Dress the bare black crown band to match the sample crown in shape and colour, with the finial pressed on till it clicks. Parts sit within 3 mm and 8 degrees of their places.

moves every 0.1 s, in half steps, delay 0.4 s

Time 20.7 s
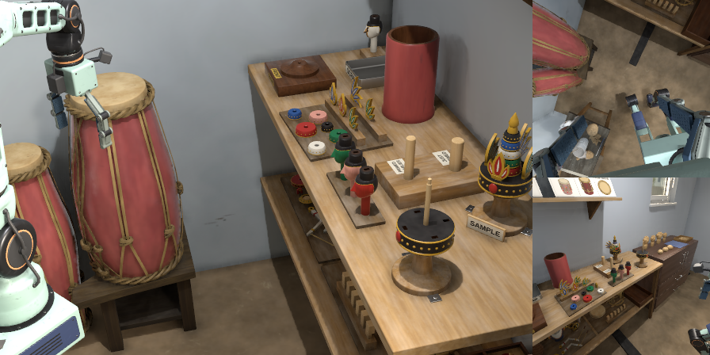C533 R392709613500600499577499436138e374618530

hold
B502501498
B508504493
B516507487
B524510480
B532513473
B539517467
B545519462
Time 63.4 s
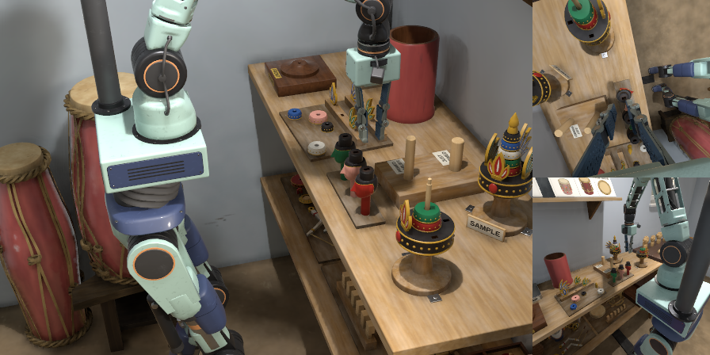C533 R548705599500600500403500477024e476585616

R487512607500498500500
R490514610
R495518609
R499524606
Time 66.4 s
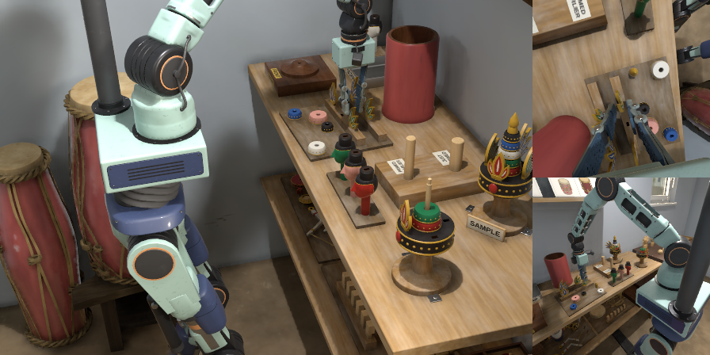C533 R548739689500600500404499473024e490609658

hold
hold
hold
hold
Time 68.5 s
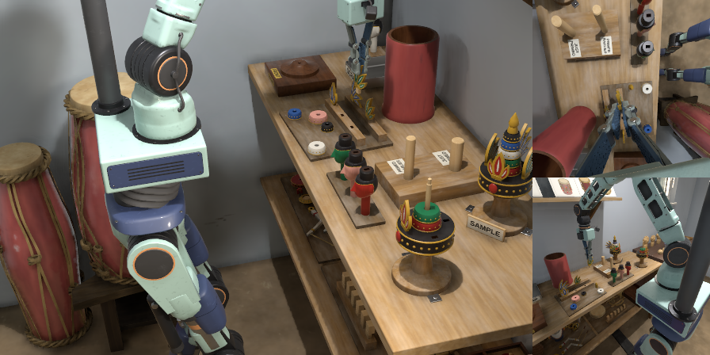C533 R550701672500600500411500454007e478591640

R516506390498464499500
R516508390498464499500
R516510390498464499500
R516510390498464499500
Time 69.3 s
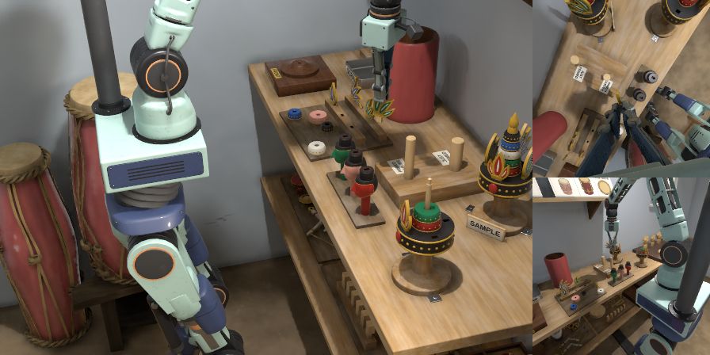C533 R557698624500600501447500415007e479587620

R518512393498464499500
R516512392498464499500
R516512392498464499500
R515514394498464499500
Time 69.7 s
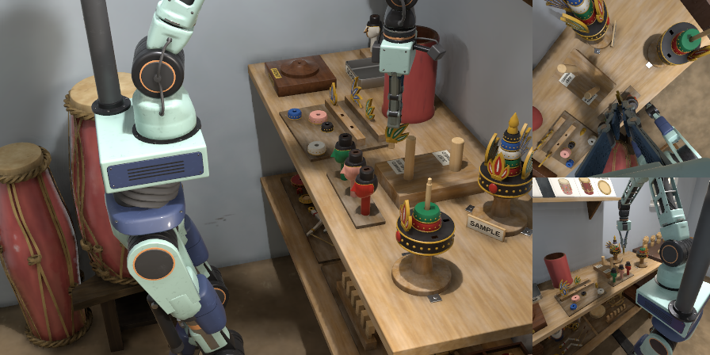C533 R560700600499600501473500404007e483589612

R514516406498468499500
R511516420498474499500
R509518450498484499500
R504518478498492499500
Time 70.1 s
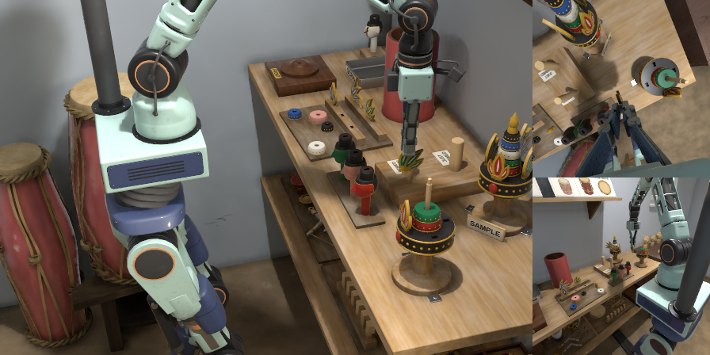C533 R563702579499600501497500400007e490594601

R502512494
hold
hold
hold
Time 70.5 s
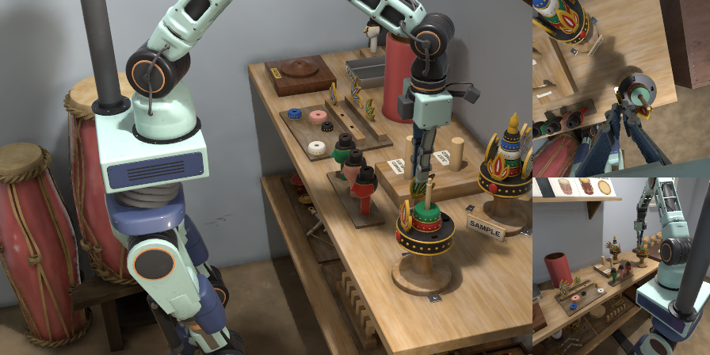C533 R566706559499600500519501402007e495599592

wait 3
R500502500
R500506500
R500510500
R500512500
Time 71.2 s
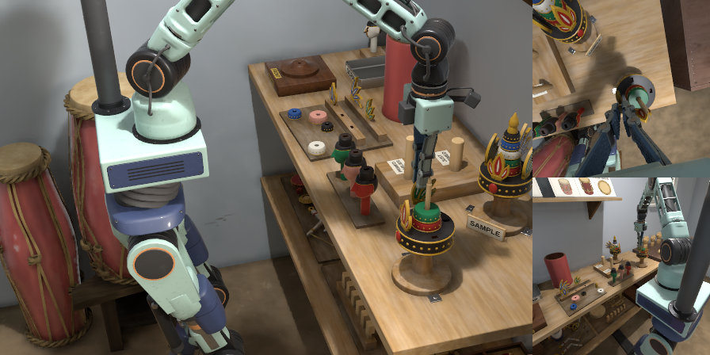C533 R567708558499600499521500402007e495600592

R500512500
R500512500
R498512499
R498512499
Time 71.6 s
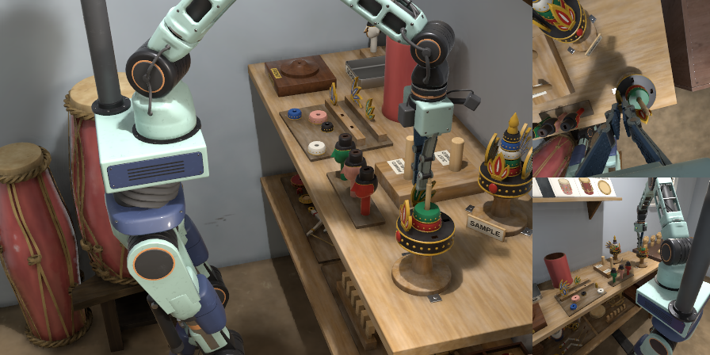C533 R567710558499600500521500402007e496600592

R500510500
R500510500
R500508500
hold
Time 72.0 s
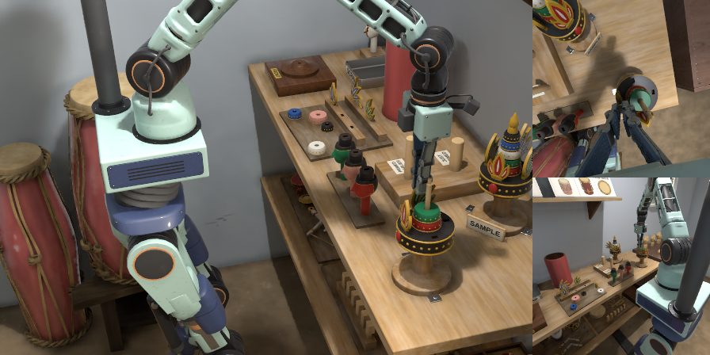C533 R567712558499600500521500402007e496601592

hold
R499502498500500500515
R501502498500500500509
R500502500
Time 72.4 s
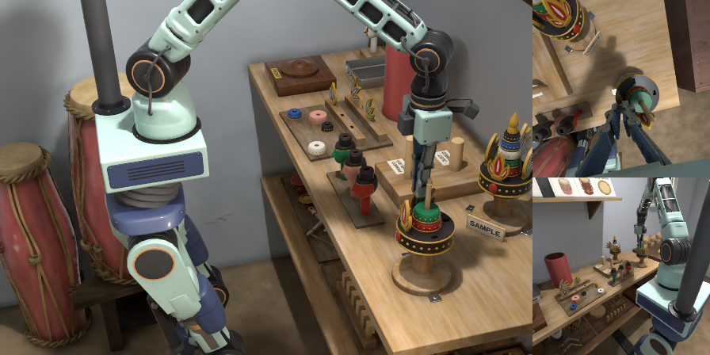C533 R567714558499600500521500402007e497601591

hold
R500486500
R500466500
R492454512500504500500
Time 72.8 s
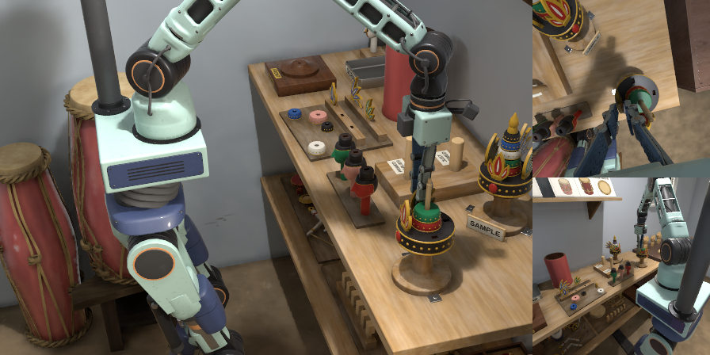C533 R566714558499600500521500402016e497601591

R481454534500510500500
R468466557500518500508
R454482578500526500500
R454496593500532500500
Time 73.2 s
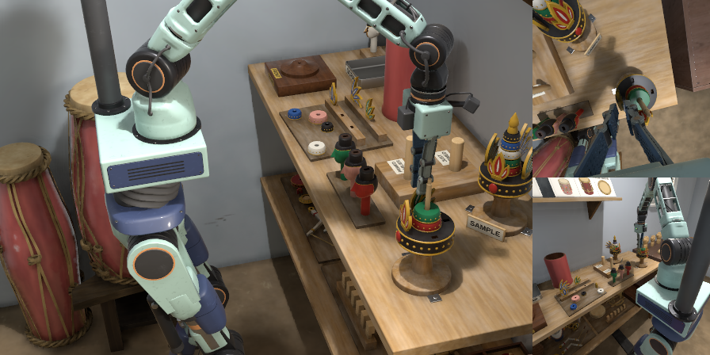C533 R566709558499600500520500402016e496600592

R466506598502532501500
R480512602501532502500
R489512605501532502500
R495514607502532501500
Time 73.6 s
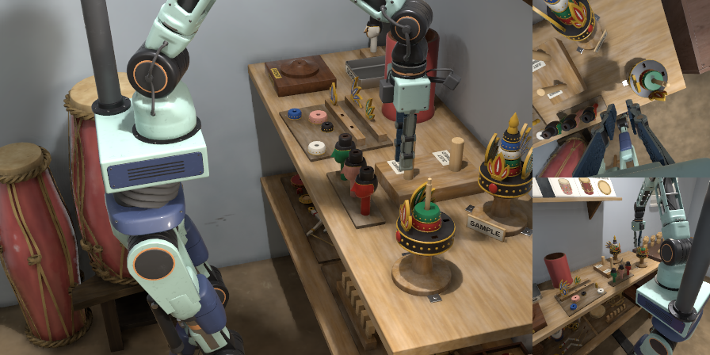C533 R560703570500600499508499400024e487592599

R499514606502532501500
R502514605502532501500
R503516607502532501500
R503516609500532500500
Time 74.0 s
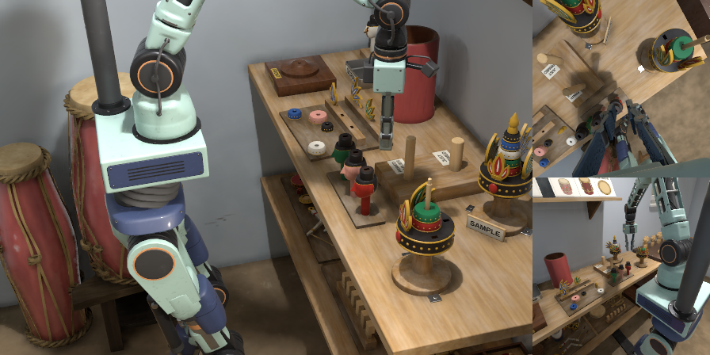C533 R554705595499600499480499402024e482588609

R505516608501532498500
R506514606502532499500
R506514606502530501500
R506516606502530501500
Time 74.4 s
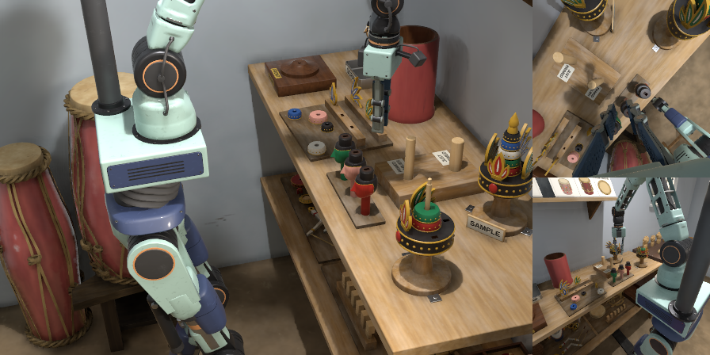C533 R555709619499600499457499410024e482589618

R506516606502532499500
R506516606501532498500
R508518607501530498500
R508520607502530499500
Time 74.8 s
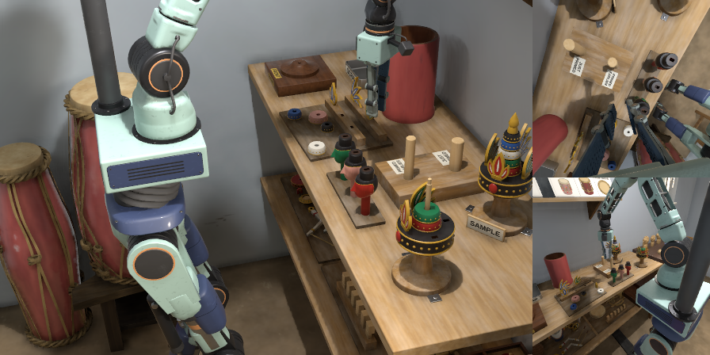C533 R556712640499600499439499421024e485592629

R508520607502532501500
R506522604500532500500
R508526607501530498500
R506532598502528499500
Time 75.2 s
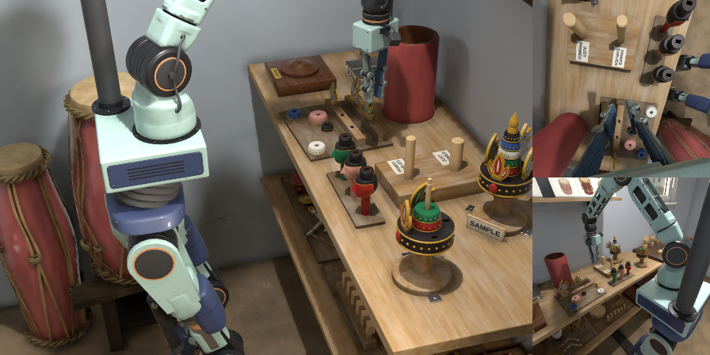C533 R558716666500600499420499440024e487597641

R506536583502526499500
R505536560501518498500
R503534532501508498500
R501524511
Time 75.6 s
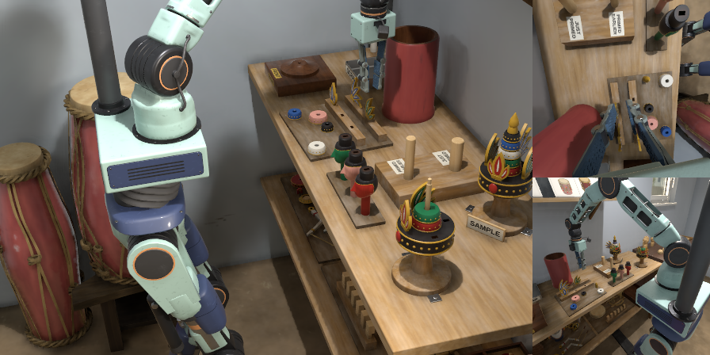C533 R559721687499600499409499458024e490607655

hold
R501502498502500501500
R500500500
hold
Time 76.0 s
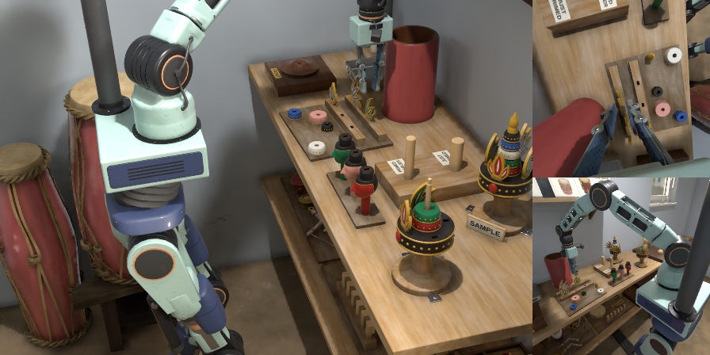C533 R560729701500600499404499472024e492617664

hold
hold
hold
R500514500
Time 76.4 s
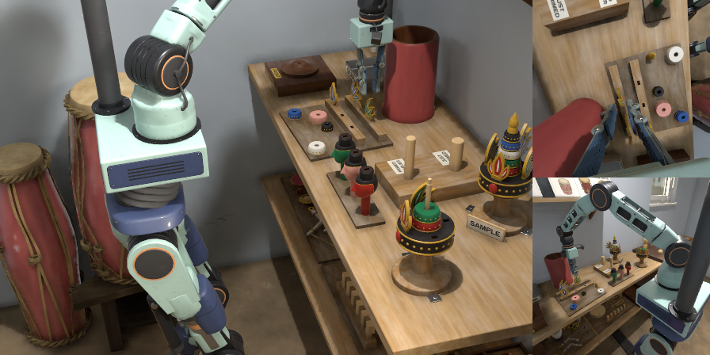C533 R560730700500600500404499472024e493617663

R500526500
R500532500
R500532500
R500528500
R500524500
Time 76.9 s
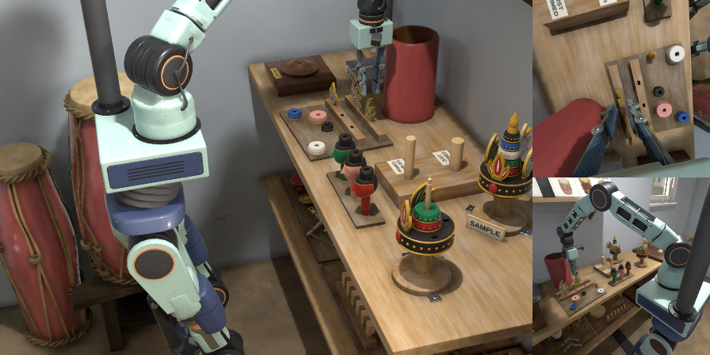C533 R560732700500600500404499472024e493618664

R500512500
hold
hold
R500500500500500500476
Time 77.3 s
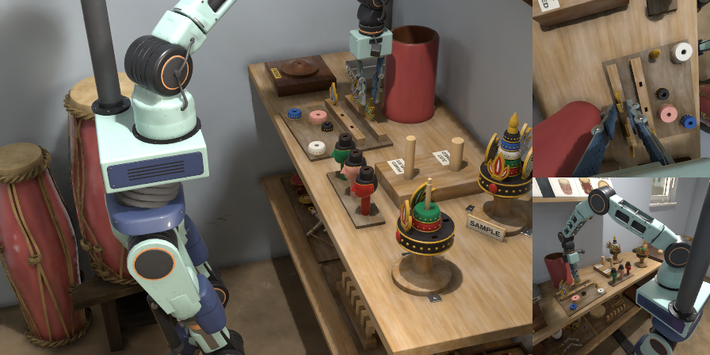C533 R560739700499600499404499472024e494621665

hold
hold
hold
hold
hold
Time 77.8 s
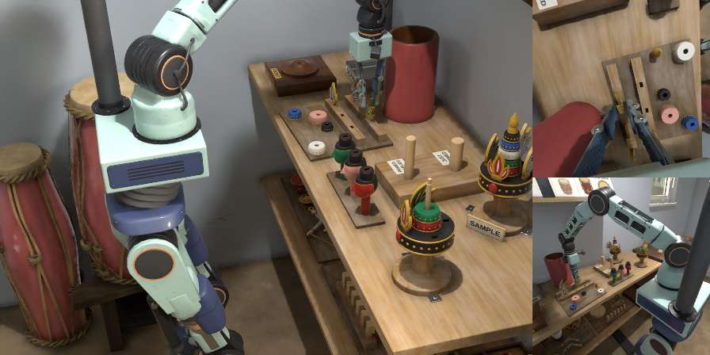C533 R560739700500600500404499472024e495622665

hold
hold
R498482499
R499462498
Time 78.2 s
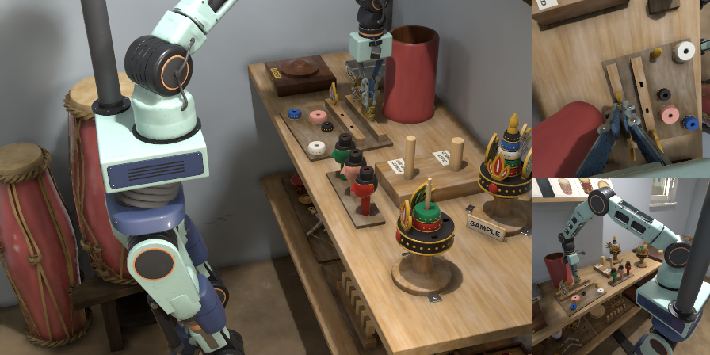C533 R560740701500600500404500472007e495622665

R494444486500496500500
R488438469500492500500
R482432449500488500500
R477426430499484502500
R475426424499482502500
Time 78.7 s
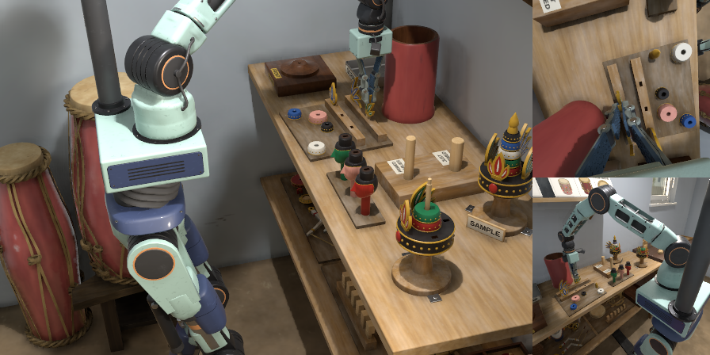C533 R560737700500600500404500472007e494619664

R474430421498482501500
R472432421498482501500
R472434419498482501500
R475434417499480502500
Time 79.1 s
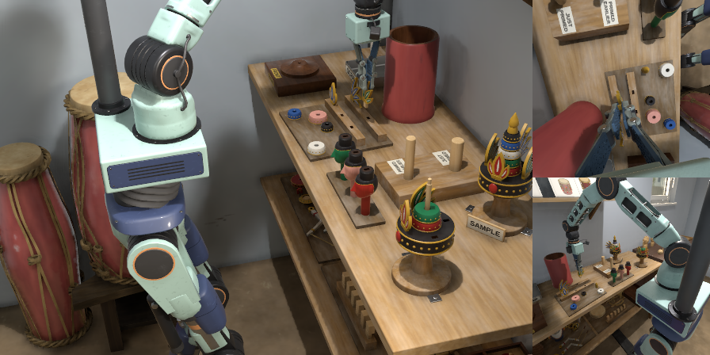C533 R556721690500600500407501463007e487606656

R477436416499480504500
R483444411497478503500
R491450405498476501500
R499458399498474499500
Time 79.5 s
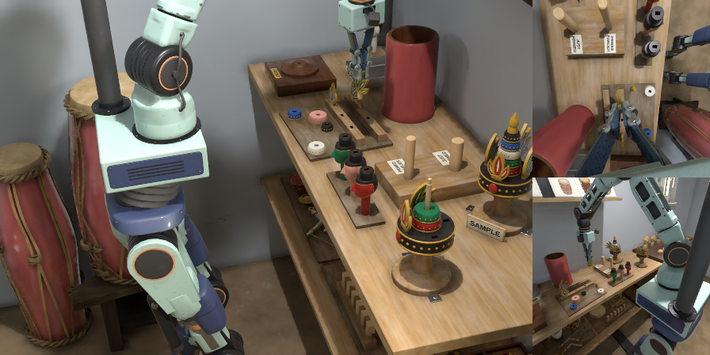C533 R550705672501600500413501450007e478592642

R506464397498474501500
R512470397499474502500
R516474398500472500500
R517476394498472499500
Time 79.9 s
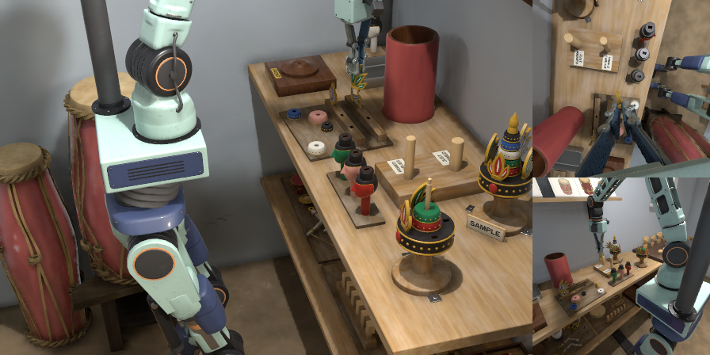C533 R546692653500600500423500436007e470584630

R519478395498472499500
R523480396498472499500
R523482394498472499500
R525484397498472499500
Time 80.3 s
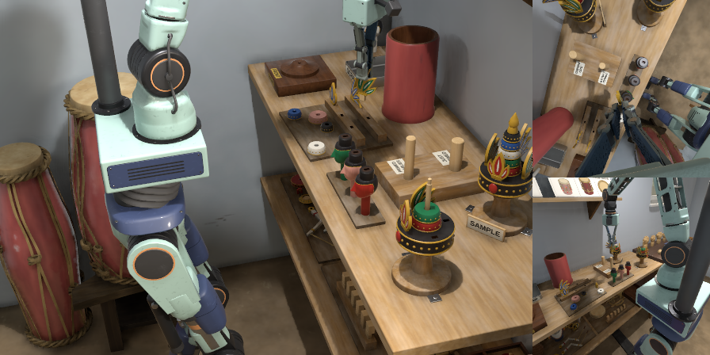C533 R548685630500600501438500422007e467582621

R525486397498472499500
R527488395498472501500
R527488395498472499500
R529490396498472499500
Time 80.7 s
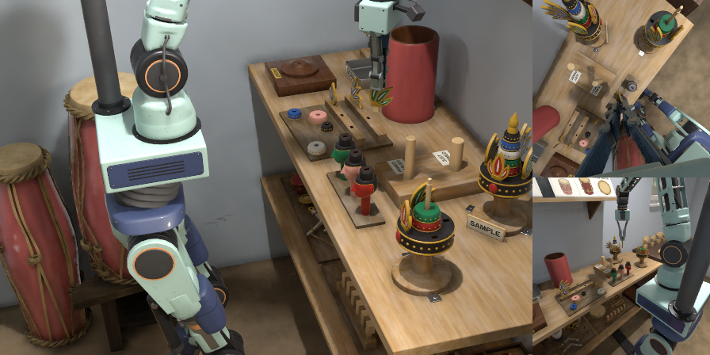C533 R552681610500600500454500411007e469582616

R529488396498470499500
R529490396498470499500
R528490398500472500500
R528490398500472500500
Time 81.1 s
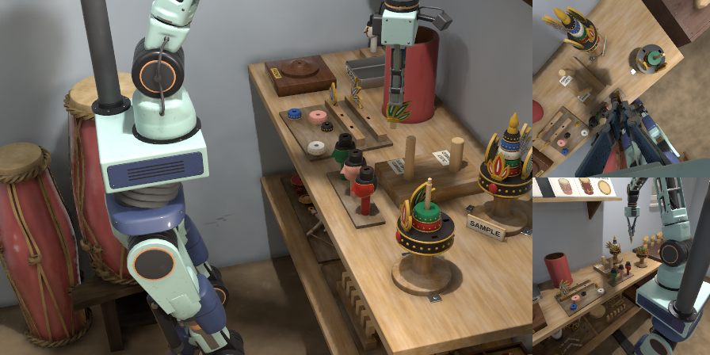C533 R558678584499600500476500403007e477586610

R528498400498472499500
R524524413499476498500
R519552429499482498500
R515580450498488499500
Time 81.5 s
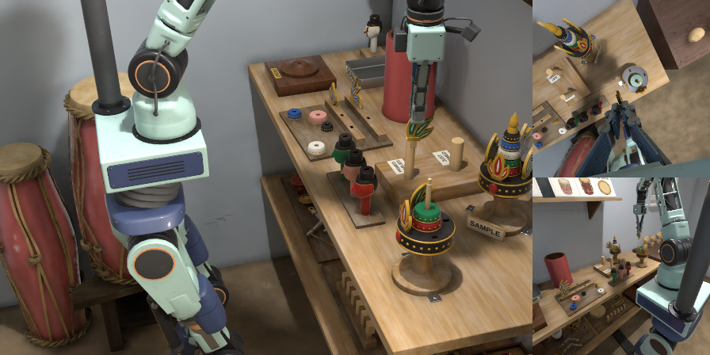C533 R564675561499600501498501400007e488592601

R511598470498492499500
R505602485498494499500
R502594492
R501572498
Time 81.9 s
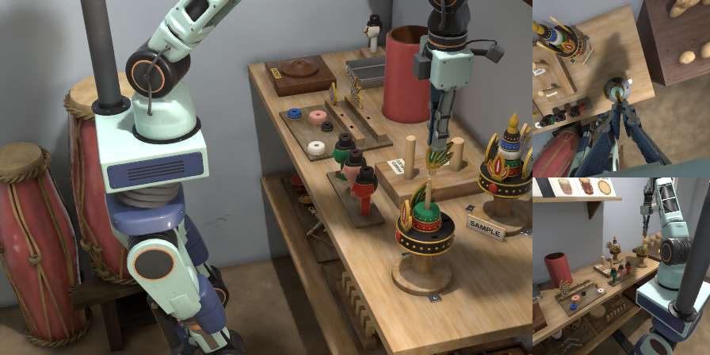C533 R569678543499600501515501401007e497602589

R500548500
R499522502
hold
hold
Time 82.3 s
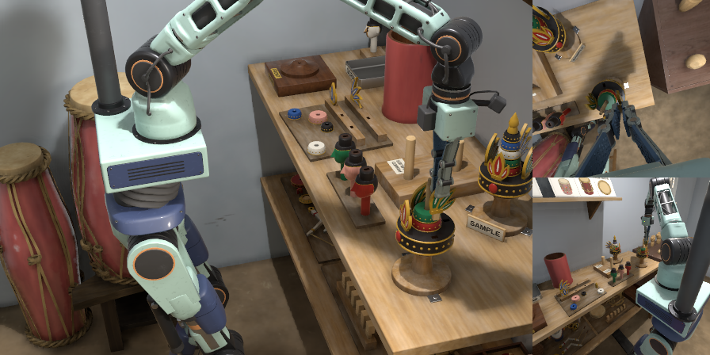C533 R571702537498600500521501402007e502608585

hold
hold
hold
hold
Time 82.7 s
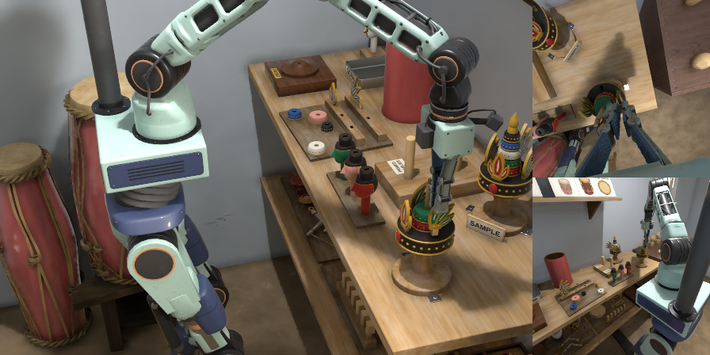C533 R571708537499600500521500402007e503610585

R501504498
R501508498
R502510501
R500510500
R500512500
R500512500
R499514498
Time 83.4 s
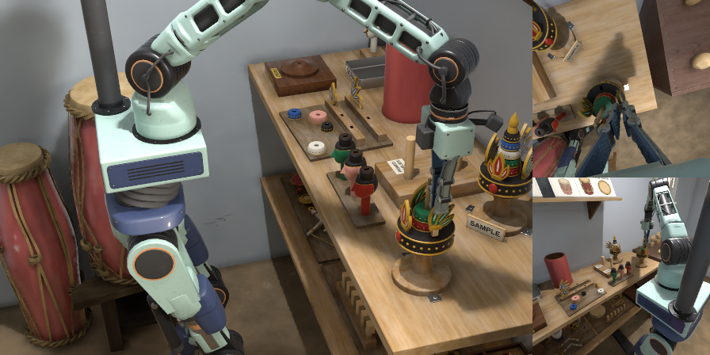C533 R571709537499600500521500402007e503610585

R499512498500500500500
R499510498
R500512500
R500510500
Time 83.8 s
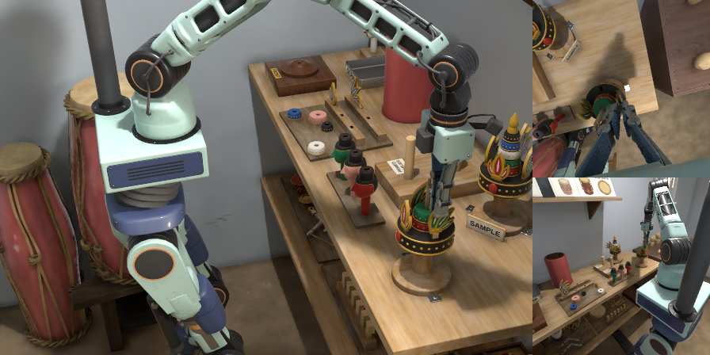C533 R571711537499600500521500402007e504611584

hold
hold
R500500500
hold
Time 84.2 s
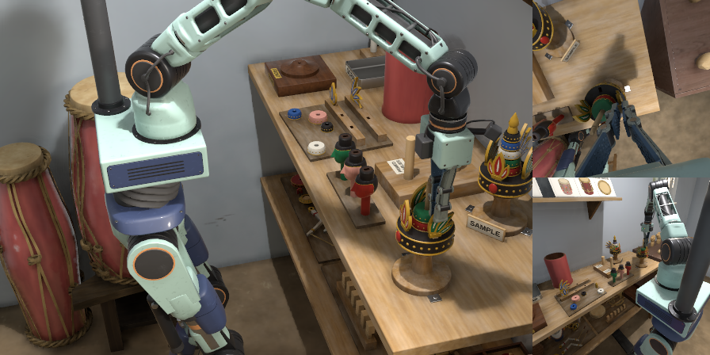C533 R571713537499600501521501402007e504612584

hold
hold
R500500500500500500514
R500500500500500500509
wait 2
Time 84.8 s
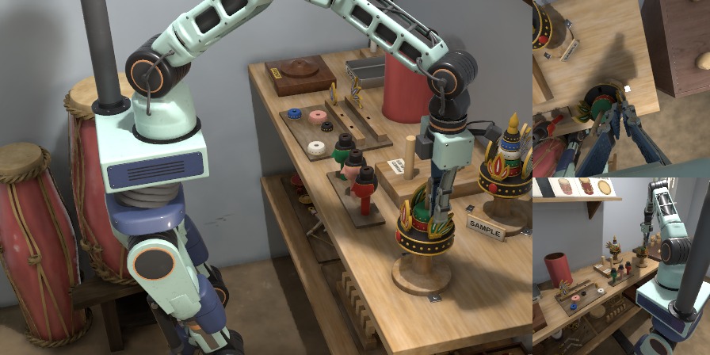C533 R571714537499600500521500402007e504612584

R500492500
R501472498
R498446501
R493420508500502500500
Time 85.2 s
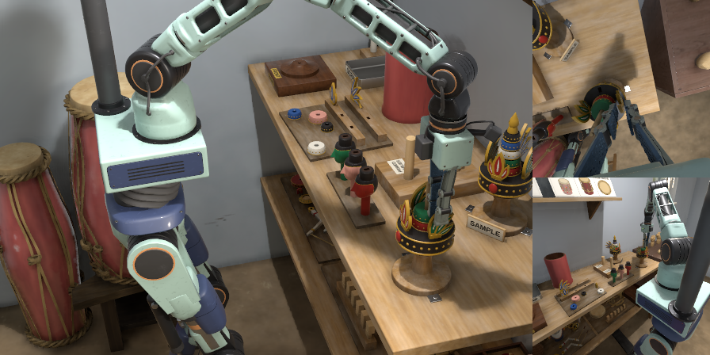C533 R571714537499600500521500402017e504612584

R489408522500506500500
R482410540500510500500
R471428562501514502508
R462452578501520502500
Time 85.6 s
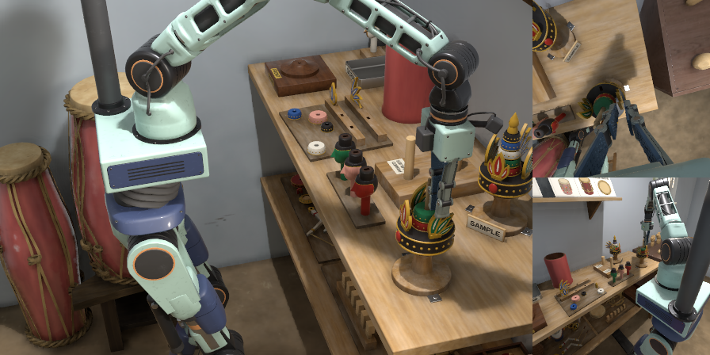C533 R571708537499600500521500402016e503609585

R457474589501522502500
R458494598501524502500
R468508601501524502500
R478516602501524502500
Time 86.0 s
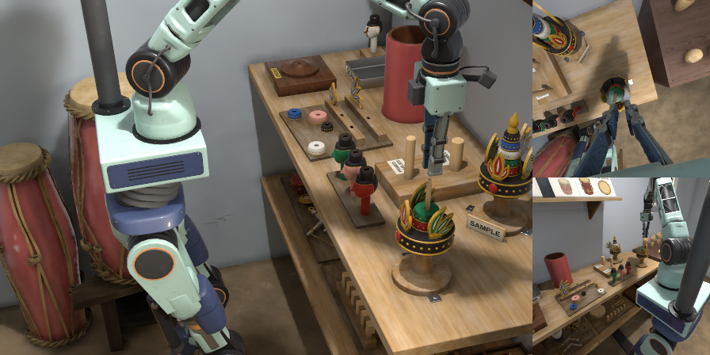C533 R567689545499600500514500401017e495599592

R484520604501524502500
R488520603501524502500
R492520604502524501500
R493522607502524501500
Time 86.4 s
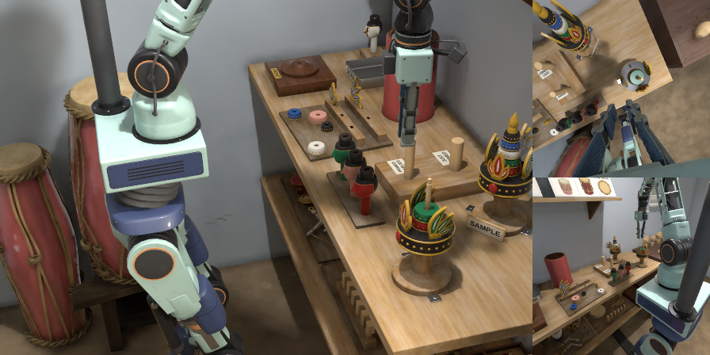C533 R559686563499600500498500400024e483589603

R492522604502524501500
R494524605502522501500
R496524605502522501500
R496522605502524501500
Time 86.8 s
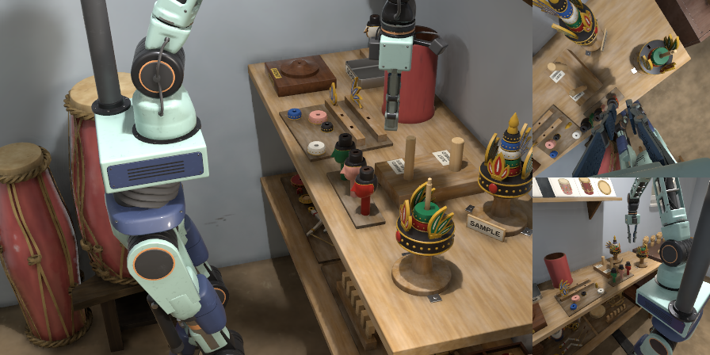C533 R556690586498600500480500402024e478586611

R496522603502524501500
R498524604502524501500
R498524604502524501500
R498522604502522501500
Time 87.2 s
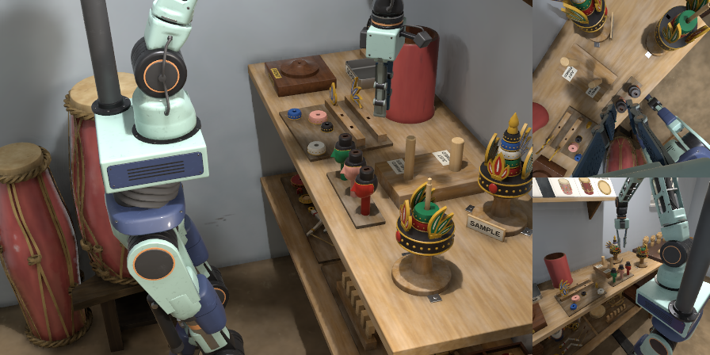C533 R554696613498600501461500408024e477586618

R498522604502522501500
R498524604502524501500
R498524604502524501500
R498524604502524501500
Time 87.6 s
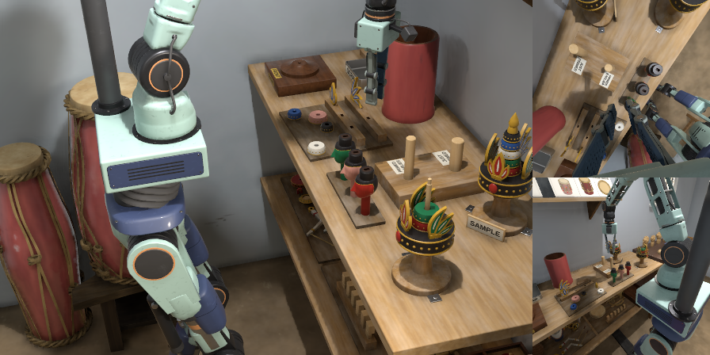C533 R554701636498600501444500417024e479588627

R500524604502524501500e508528559
R500524604501522498500e507532561
R499524606501522498500
R499524602502524501500
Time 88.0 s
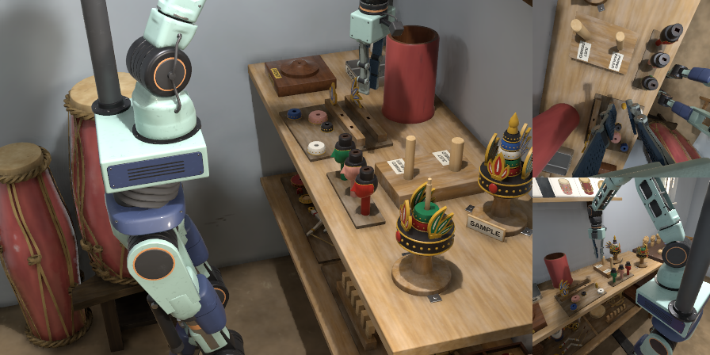C533 R553706659497600502430499428024e481592637

R499524602502524501500
R498526604502522499500
R500526604502522499500
R498526604502522499500
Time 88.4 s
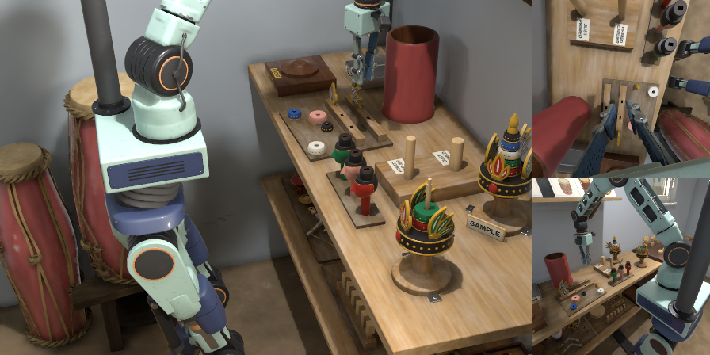C533 R553712682498600502419499442024e484599650

R498528598502522499500
R499526585502520501500
R500524563502514501500
R500522535502508499500
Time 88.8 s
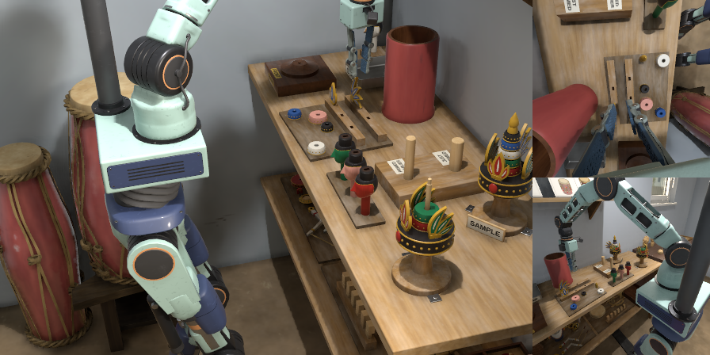C533 R553717705498600503409499458024e486610662

R500518515
hold
hold
hold
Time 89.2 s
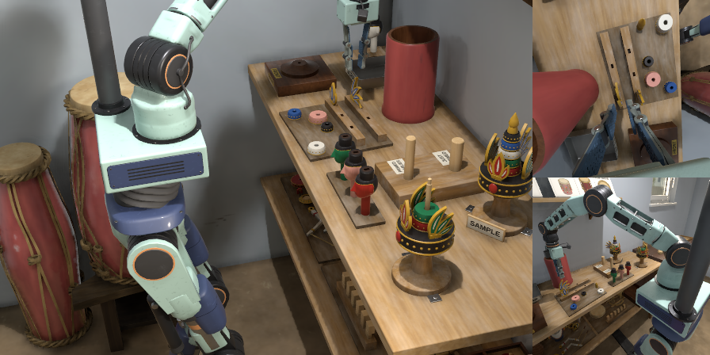C533 R553723723498600503404499471024e488622672

hold
hold
hold
hold
